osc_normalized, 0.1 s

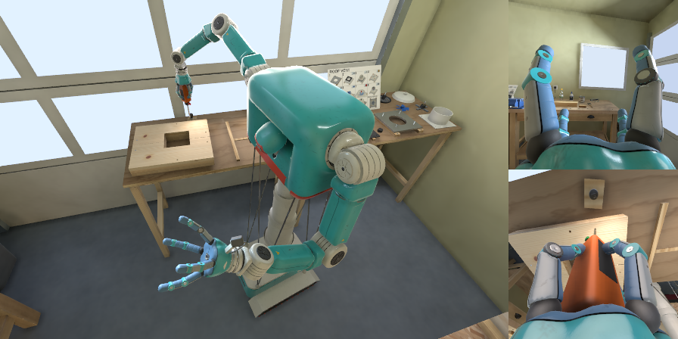R 238 -741 236, 2 -1 -100, -39 92 -2, 35, tips 0 -24 121, 25 0 121, 0 25 121, -23 0 121. L 516 277 419, 83 -24 51, -55 -52 65, 126, tips 0 73 123, 73 0 123, 0 -73 123, -73 0 123. Base. Camera 486 560 910, -34 -62 -70, -89 45 3

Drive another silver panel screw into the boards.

[0.001, -0.002, -0.002, 0.000, 0.000, 0.000, 0.68, 0.000, 0.000, 0.000, 0.000, 0.000, 0.000, 0.000, 0.000, 0.000, 0.000, 0.000, 0.000, 0.000, 0.000, 0.000, 0.000, 0.000, 0.000, -1.00, 0.000, 0.000, 0.000, 0.000, 0.000, 0.000, 0.000, 0.000, 0.000, 0.000, 0.000, 0.000, -0.185, 0.016, -0.072]
